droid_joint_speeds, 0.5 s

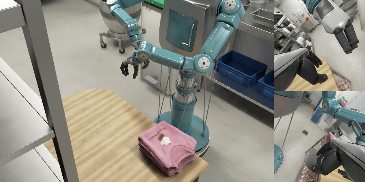R joints 59 47 -80 123 65 -52 -5, 337 -77 973, 0 0 -100, 21 98 0, 34, tips 15 22 125, 21 72 126, 4 72 126. L joints 48 7 -48 83 57 -76 -31, 459 -43 973, 0 0 -100, -17 99 0, 35, tips 15 -22 124, 21 -72 126, 4 -72 125. Torso joints 408. Base. Camera 1268 903 1848, -53 -58 -62, -74 67 0

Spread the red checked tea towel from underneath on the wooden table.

[-0.10, 0.06, 0.05, 0.09, -0.28, -0.02, 0.38, 0.64, 0.000, 0.000, 0.000, 0.000, 0.000, 0.000, 0.000, 0.000, 0.000, -0.16, 0.17, 0.04, 0.34, -0.18, 0.00, 0.34, 0.64, 0.000, 0.000, 0.000, 0.000, 0.000, 0.000, 0.000, 0.000, 0.000, 0.000, -0.001, -0.001, 0.000]
